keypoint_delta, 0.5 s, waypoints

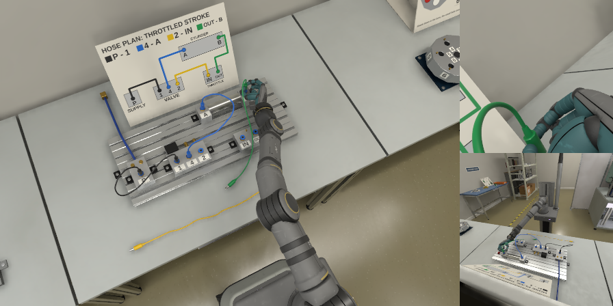R 97 1104 702, -74 33 59, 63 1 78, 3, tips 15 27 90, 15 47 91, 6 37 53. Camera 2048, 4 92 38, 100 -4 0

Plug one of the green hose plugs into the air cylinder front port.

R500509498502500504497500497t501512494i502488492m500500500
